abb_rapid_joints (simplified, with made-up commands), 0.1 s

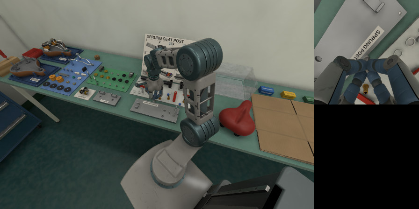R joints 86 -78 13 113 0 53 55, 418 -216 856, 1 -1 -100, 46 -89 1, 2, tips 0 -10 157, 11 0 157, 0 11 158, -10 0 158. Torso joints 501. Camera -3 115 1466, 47 -39 -79, -64 -77 0
MoveAbsJ [85.6,-77.6,13.2,113.3,0.4,52.8,54.5], v10, fine, tool0;
g_MoveTo 2.1;
Set_thumb [0.0,-9.8,157.4];
Set_index [11.3,0.0,157.0];
Set_middle [0.0,11.3,157.9];
Set_ring [-10.0,0.0,157.9];
Set_torso [501.1];

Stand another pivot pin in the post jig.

MoveAbsJ [89.6,-83.0,5.3,123.8,0.1,50.8,56.1], v500, fine, tool0;
g_MoveTo 0.0;
Set_thumb [0.0,1.6,150.9];
Set_index [-5.7,0.0,146.9];
Set_middle [0.0,-8.7,145.9];
Set_ring [8.9,0.0,146.0];
